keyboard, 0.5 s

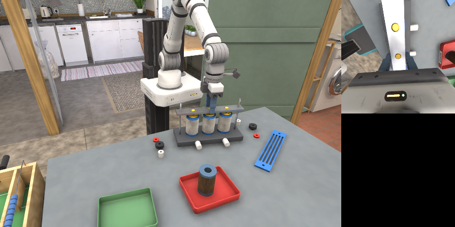R 164 433 776, 0 100 0, 16 0 -99, 40. Camera 583, 0 51 86, 100 0 0

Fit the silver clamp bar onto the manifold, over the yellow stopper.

> f10 z16
